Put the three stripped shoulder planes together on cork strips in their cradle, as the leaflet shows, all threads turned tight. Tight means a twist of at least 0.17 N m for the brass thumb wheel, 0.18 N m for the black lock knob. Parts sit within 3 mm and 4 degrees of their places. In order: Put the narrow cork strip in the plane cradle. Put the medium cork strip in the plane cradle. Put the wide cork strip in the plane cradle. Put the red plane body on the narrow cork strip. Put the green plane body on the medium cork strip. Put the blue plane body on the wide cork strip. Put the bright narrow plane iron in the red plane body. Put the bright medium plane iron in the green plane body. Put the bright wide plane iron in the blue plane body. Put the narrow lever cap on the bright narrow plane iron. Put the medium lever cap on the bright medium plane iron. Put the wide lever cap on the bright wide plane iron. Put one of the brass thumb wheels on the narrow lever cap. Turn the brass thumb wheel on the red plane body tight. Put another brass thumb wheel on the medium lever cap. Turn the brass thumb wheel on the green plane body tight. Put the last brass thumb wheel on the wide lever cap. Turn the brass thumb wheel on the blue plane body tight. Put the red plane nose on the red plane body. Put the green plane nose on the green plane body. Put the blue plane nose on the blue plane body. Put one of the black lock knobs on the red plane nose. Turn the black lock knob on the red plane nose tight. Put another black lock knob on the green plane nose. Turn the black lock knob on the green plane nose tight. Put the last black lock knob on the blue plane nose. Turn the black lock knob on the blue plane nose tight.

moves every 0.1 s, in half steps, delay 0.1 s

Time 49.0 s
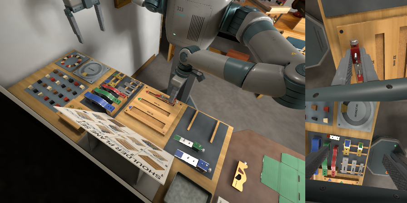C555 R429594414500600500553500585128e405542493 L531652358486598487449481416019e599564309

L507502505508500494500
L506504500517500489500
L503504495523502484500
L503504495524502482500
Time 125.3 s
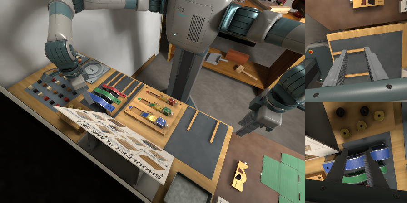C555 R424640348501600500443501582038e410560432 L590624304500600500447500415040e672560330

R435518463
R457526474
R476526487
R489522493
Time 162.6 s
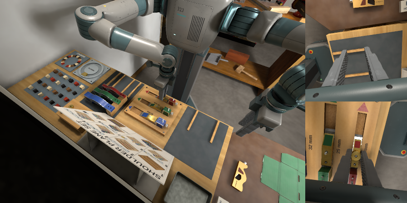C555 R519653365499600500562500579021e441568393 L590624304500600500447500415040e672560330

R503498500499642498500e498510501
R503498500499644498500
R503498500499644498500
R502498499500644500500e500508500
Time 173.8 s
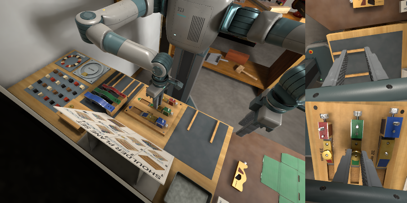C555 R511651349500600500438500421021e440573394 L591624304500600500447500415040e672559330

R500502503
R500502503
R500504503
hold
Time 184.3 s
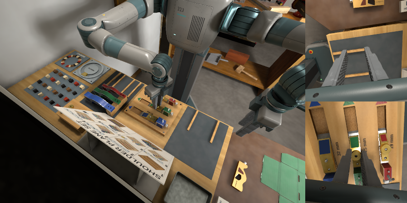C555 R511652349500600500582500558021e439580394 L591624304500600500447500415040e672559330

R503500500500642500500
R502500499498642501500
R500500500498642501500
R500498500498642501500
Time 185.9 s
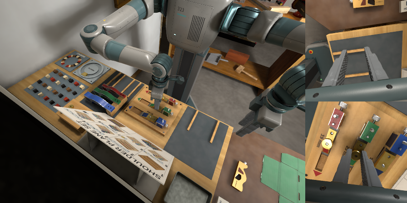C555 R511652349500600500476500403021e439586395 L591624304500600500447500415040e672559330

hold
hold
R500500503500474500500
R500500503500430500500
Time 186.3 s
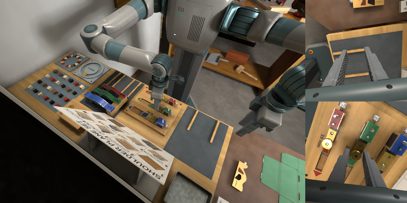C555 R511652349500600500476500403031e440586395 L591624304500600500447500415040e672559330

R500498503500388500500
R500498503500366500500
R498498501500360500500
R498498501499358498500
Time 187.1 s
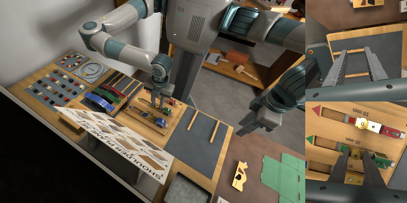C555 R511652349500600500595500468031e439583395 L591624304500600500447500415040e672559330

R501498502500358500500
R500498503499358498500
R500498503499358498500
R498498504499358498500
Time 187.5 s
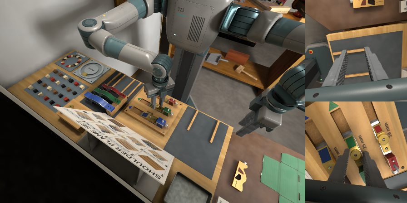C555 R511652349500600500587500550031e440580394 L591624304500600500447500415040e672559330

R500498503500358500500
R500498503500360500500
R500498503500360500500
R500498503500358500500
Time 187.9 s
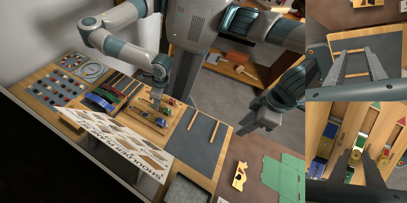C555 R511652349500600500521500598031e439579394 L591624304500600500447500415040e672559330

R500498503500358500500
R500498503500358500500
R500498503500358500500e503490497
R500498503499358498500
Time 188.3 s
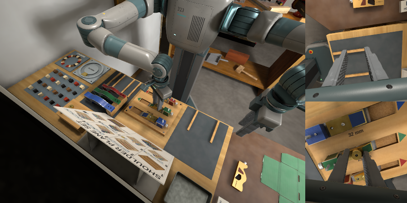C555 R511652349500600500441500581031e439578394 L591624304500600500447500415040e672559330

R500498503499358498500
R498498504500358500500
R498498504500358500500
R500498503500358500500
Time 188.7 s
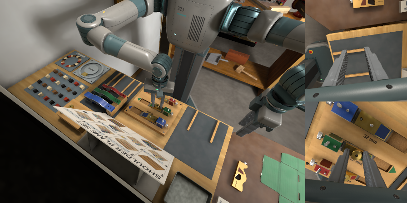C555 R511652349500600500400500509031e439576394 L591624304500600500447500415040e672559330

R500498503500384500500
R498498501498428501500
hold
hold
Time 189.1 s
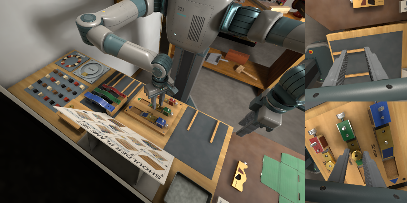C555 R511652349500600500414500449031e439575394 L591624304500600500447500415040e672559330

R500498503
hold
R500498503500500500469
hold
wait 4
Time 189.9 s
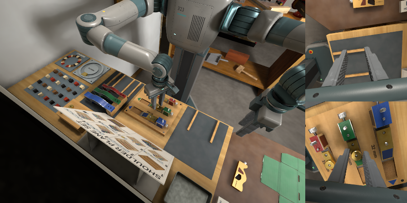C555 R511652349500600500415500448027e439575394 L591624304500600500447500415040e672559330

hold
hold
R500498503500526500500
R500498503500570500500
R500498503500612500500e502502499
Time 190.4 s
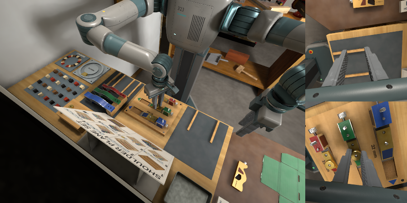C555 R511652349500600500413500450021e439575394 L591624304500600500447500415040e672559330

R500498503500634500500
R500498503500640500500
R500498503500642500500
R501498504500642500500
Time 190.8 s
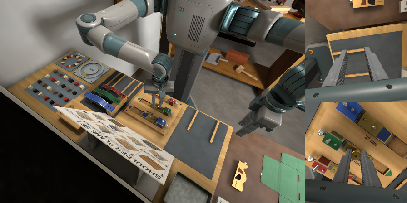C555 R511652349500600500402500520021e439576394 L590624304500600500447500415040e672559330

R503500503500642500500
R503500503500642500500
R503498503500642500500e502506499
R503498503499642498500
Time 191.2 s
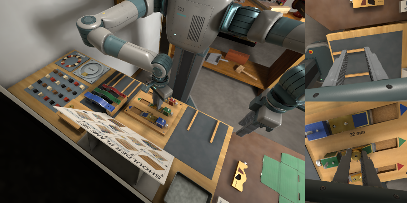C555 R511652349500600500450500586021e439578394 L590624304500600500447500415040e672559330

R503498503499642498500
R501498502499642498500
R503498500500642500500
R503498500500642500500
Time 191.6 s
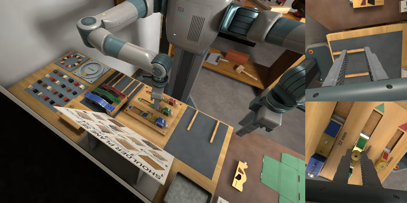C555 R511652349500600500531500595021e439579394 L590624304500600500447500415040e672559330

R503498500500642500500e500506500
R503498500499642498500
R503498500499642498500
R503498500497642500500
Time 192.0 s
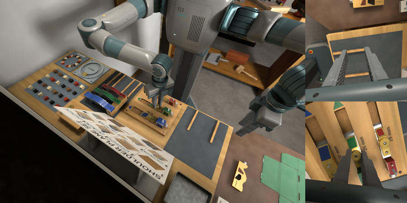C555 R511652349500600501592500539021e439580394 L590624304500600500447500415040e672559330

R501498502498642501500
R500498500498642501500
R500498500500642500500
R500498500500642500500
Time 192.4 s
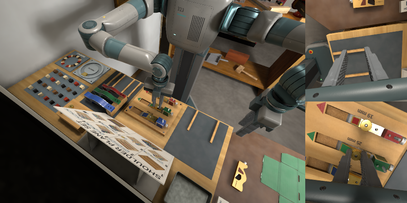C555 R511652349500600500590500457021e439582395 L591624304500600500447500415040e672559330

R500498500500642500500
R501498502498642501500e502508499
R500498503498642501500
R500498503500616500500
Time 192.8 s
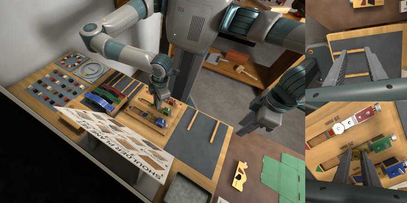C555 R511652349500600500528500404021e439585395 L591624304500600500447500415040e672559330

R500498503500572500500
hold
hold
hold
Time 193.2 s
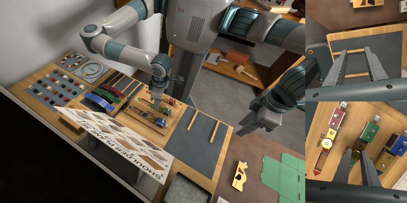C555 R511652349500600500477500403021e439586395 L591624304500600500447500415040e672560330

hold
R500498503500500500510
hold
hold
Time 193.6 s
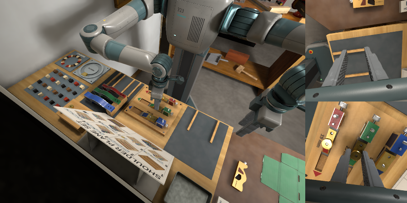C555 R511652349500600500476500403032e439586395 L591624304500600500447500415040e672560330

hold
R500500503500474500500
R500500503500430500500
R500498503500388500500
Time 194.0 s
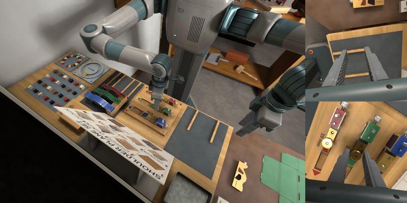C555 R511652349500600500483500401031e439586395 L591624304500600500447500415040e672560330

R498498501500366500500
R498496501500360500500
R500498503500358500500
R500498503500358500500
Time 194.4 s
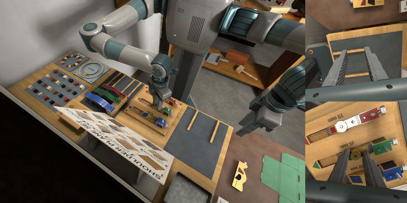C555 R511652349500600500557500418031e439584395 L591624304500600500447500415040e672560330

R500498503499358498500e502486499
R500498503499358498500
R498498504499358498500
R498500504500358500500
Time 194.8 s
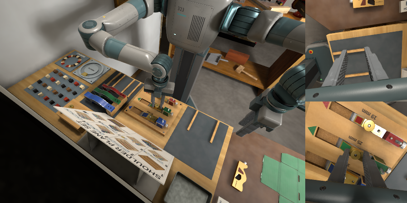C555 R511652349500600500599500488031e439582395 L591624304500600500447500415040e672559330

R500498503500358500500
R500498503500358500500
R500498503499358498500
R500498503499358498500
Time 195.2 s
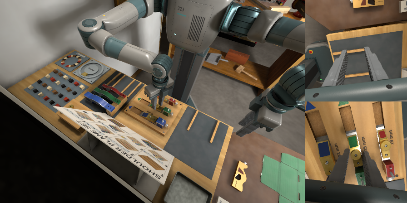C555 R511653349500600500575500567031e439580394 L591624304500600500447500415040e672559330

R500498503499358498500
R500498503500358500500
R500498503500358500500
R500498503500360500500
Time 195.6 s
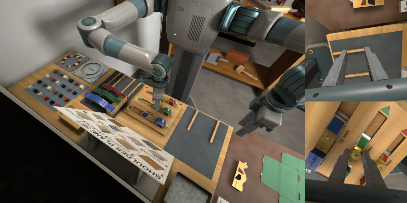C555 R511652349500600500499500600031e439579394 L591624304500600500447500415040e672559330

R500498503500360500500
R500498503500358500500
R500498503500358500500e500488497
R498498501499358498500
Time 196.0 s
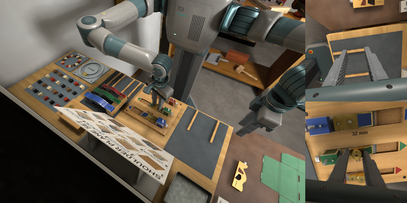C555 R511652349500600500425500566031e439578394 L591624304500600500447500415040e672559330

R498498501499358498500
R498496501500358500500
R498498504498358501500e504490499
R500498506498384501500
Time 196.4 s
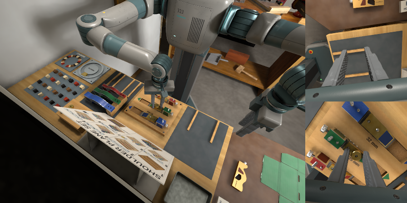C555 R511652349500600500401500488031e439576394 L591624304500600500447500415040e672561330

R500498503500428500500
R500500503
hold
hold
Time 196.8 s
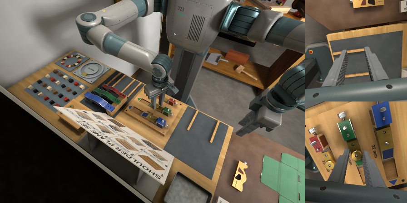C555 R511652349500600500414500448031e440575394 L591624304500600500447500415040e672559330

hold
R500498503498500501469
hold
hold
hold
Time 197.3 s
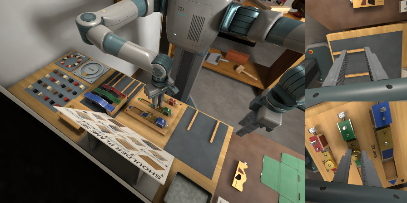C555 R511652349500600500415500448021e440575394 L591624304500600500447500415040e672559330

R500498503500526500500
R500498503499570498500
R500498503499612498500
R500498503500634500500
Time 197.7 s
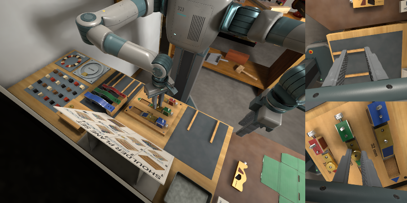C555 R511652349500600500408500461021e440575394 L591624304500600500447500415040e672559330

R500498503500640500500
R500498503500642500500
R501498502500642500500e502508499
R501498502500642500500
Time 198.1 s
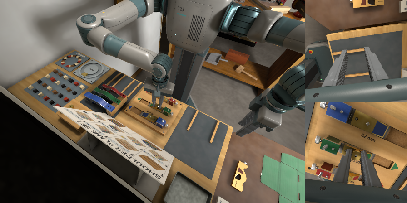C555 R511652349500600500408500540021e439577394 L590624304500600500447500415040e672559330

R501498502500642500500
R501498502500642500500
R501498502500642500500e500506500
R501498502500642500500
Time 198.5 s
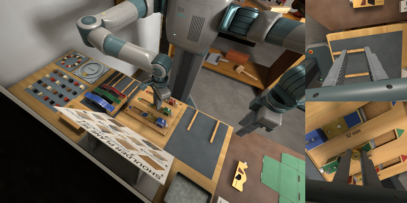C555 R511652349500600500469500595021e439578394 L590624304500600500447500415040e672559330

R501498502500642500500
R503498503500642500500
R501498502499642498500
R501498502499642498500
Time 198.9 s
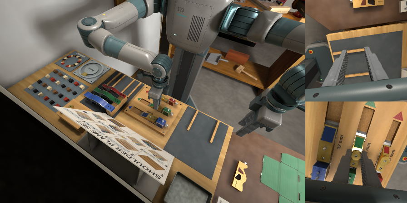C555 R511652349500600501551500586021e439579394 L591624304500600500447500415040e672559330

R501498502500642500500
R501498502500642500500
R501498502498642501500e500506500
R501498502498642501500
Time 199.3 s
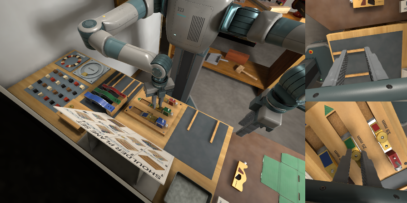C555 R511653349500600501598500519021e439581395 L591624304500600500447500415040e672559330

R501498502498642501500
R501498502500642500500
R501498502500642500500
R501498502500642500500
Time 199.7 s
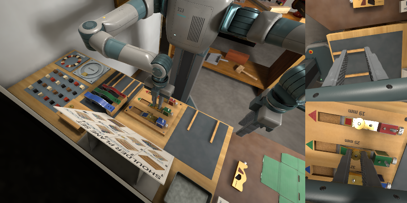C555 R511653349500600500579500439021e439583395 L591624304500600500447500415040e672560330

R501498502500642500500
R501498502500642500500
R500498503500616500500
R500498503500572500500
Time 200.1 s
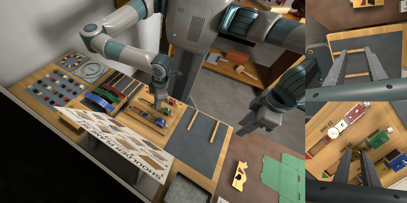C555 R511653349500600500507500400021e439586395 L591624304500600500447500415040e672560330

hold
hold
hold
hold
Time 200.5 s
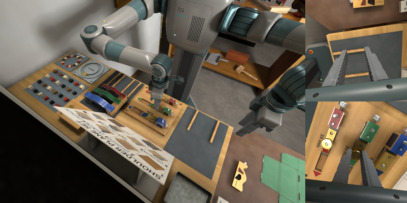C555 R511653349500600500476500403021e439587395 L591624304500600500447500415040e672560330

R500498503500500500510
hold
hold
hold
